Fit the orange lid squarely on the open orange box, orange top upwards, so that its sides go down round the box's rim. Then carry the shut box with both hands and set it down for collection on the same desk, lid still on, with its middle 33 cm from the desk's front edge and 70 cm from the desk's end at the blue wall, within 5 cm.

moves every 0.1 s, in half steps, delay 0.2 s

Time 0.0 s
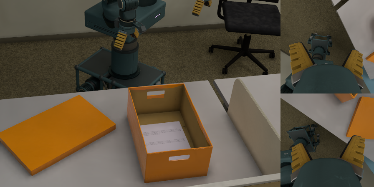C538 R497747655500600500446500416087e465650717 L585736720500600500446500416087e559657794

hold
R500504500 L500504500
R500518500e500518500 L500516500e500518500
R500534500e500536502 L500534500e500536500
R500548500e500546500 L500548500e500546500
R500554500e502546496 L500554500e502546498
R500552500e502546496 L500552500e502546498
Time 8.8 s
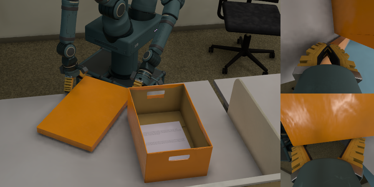C538 R438813664519598492460500408087e442689703 L509808644463558428477419446000e552736747

R514388496 L478388504
R514386496 L480386504
R516392494 L482394504502500502500
R522400488498496500500 L490400504
R536424473498490500500 L506424500502494502500
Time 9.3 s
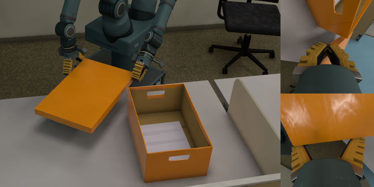C538 R438786664519598492460500408087e453675718 L509782644463559428477419446000e548717752

R551452457500486500500 L526452496502488502500
R565480441500480500500 L540480489502484502500
R577494431500478500500 L552494487500482502500
R583498427498476498500 L558498485500480502500
R585500427498476498500 L556500485502480502500
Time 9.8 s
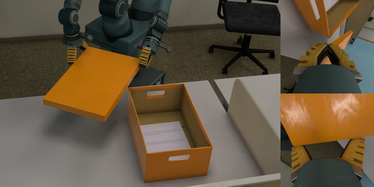C538 R446769656519598494468500405087e457671724 L518765642470559425482419444000e545707757

R585500425498476500500 L554500481502480502500
R587500422498476500500 L554502479500480502500
R589500422498474500500 L552500479500478502500
R589500420498474500500e499544436 L552500477500478502500
R589500422498476498500 L548500473500480502500
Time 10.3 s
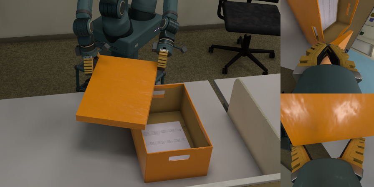C538 R466769635520598499490501401087e456680707 L540765637487559420494419442000e545709756

R591500420498476498500 L548500471500480502500
R593500422498476498500 L548500471500478502500
R593502424498476498500 L547500469500480502500
R587502432498480498500 L541502469500484502500
R579504445498484500500 L535504469500488502500
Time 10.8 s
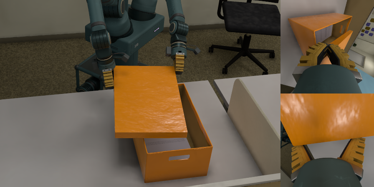C538 R484769617520598503508501400087e458692693 L556765632502559419505419441000e542714752

R559504465496488500500 L520504476498492502500
R544502481 L506500484498496502500
R530500493 L494498490
R522500502
hold
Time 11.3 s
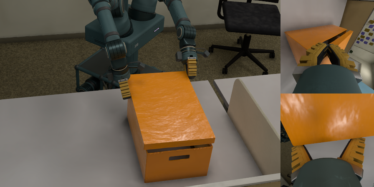C538 R497770604519598504518501402087e466704681 L567767627510559420511419442000e542726747

hold
R516500504 L482500494
R516504504500496498500 L480504496
R516508506 L480510498
R514512506 L480512498
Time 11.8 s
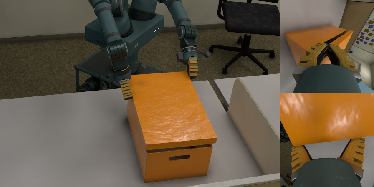C538 R498771603519598504519500402087e466705681 L568767626510559420511419442000e543727747

R514518506 L480518496
R516526506 L480524496
R516530504 L480530496
R516532504 L482530494
R516532506 L482532494
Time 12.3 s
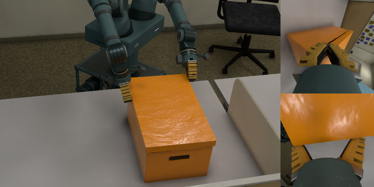C538 R498776604520598505519501402087e466706680 L568772627510559420511419442000e543728747

R516528506 L482530496
R516522506 L482522496
R516514504 L482514496
L482506494
R518502506 L482504496500500502500
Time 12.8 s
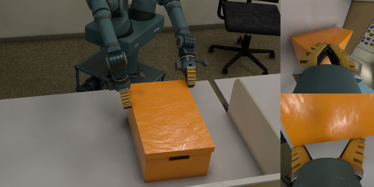C538 R498783604520598505519501402087e465708678 L568779627510559420511419442000e543731746

hold
hold
R510500504 L490500496
R502502502 L498502496
R492506498500498494500 L508510498496502502500
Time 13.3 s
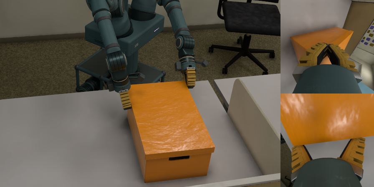C538 R498784604520598504519500402087e465709678 L568779627511559420511419442000e543731746

R484512496502498490500 L518522498492502502514
R486524494504498480500 L518544496486506500500
R496532494506500472500 L512560492478508500540
R502536494505502468500 L506568490476510500540
R506538496505502466500 L502568488476510500540
